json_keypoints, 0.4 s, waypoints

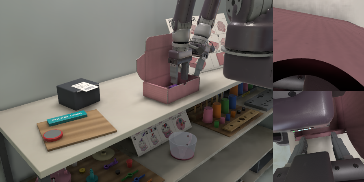R 441 -97 68, -1 45 -89, 100 4 0, 60. L 437 -23 56, 1 0 -100, 2 -100 0, 58. Base. Camera -221 797 404, 70 -62 -36, -67 -74 -3
{"right": {"points": [442.3, -151.1, 175.2, 400.7, -98.7, 67.9, 480.5, -95.6, 68.2]}, "left": {"points": [436.1, -22.6, 175.8, 437.9, -61.3, 55.8, 436.4, 16.3, 55.8]}, "base": [0.0, 0.0, 0.000]}

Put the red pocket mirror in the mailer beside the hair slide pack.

{"right": {"points": [441.4, -149.0, 169.2, 400.0, -98.2, 61.0, 480.1, -95.3, 61.4]}, "left": {"points": [432.8, 64.1, 214.0, 433.9, 25.7, 93.9, 432.4, 103.3, 94.1]}, "base": [-0.1, -0.1, 0.000]}
